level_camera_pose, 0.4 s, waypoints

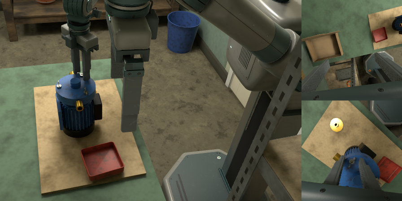R -171 717 919, 0 100 0, 74 0 -67, 40. L -12 387 440, 0 100 0, -20 0 98, 128. Camera 1761, 6 66 74, 100 -9 0
R457679480500600500574500433040 L497597360500600500480500598128

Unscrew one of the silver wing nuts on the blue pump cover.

R457679480500600500512500401040
